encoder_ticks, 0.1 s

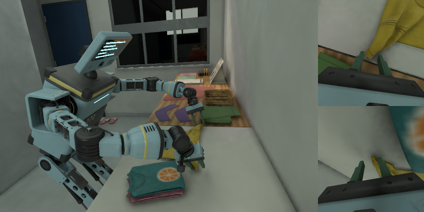R joints 112 38 -89 68 -81 55 -64, 693 -213 30, 31 41 -86, -95 7 -31, 40. L joints 112 40 -90 67 -77 56 111, 693 246 30, 31 -42 -86, -95 -7 -31, 40. Torso joints 356. Base. Camera 724 -956 556, -22 92 -31, 97 21 -7
3322,2475,1037,2826,1125,2676,1321,40,3328,2504,1028,2807,1167,2684,3307,40,356,0,0,2048

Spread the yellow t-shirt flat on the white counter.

3324,2477,1037,2830,1125,2678,1323,40,3329,2506,1029,2808,1167,2685,3308,40,356,0,0,2048
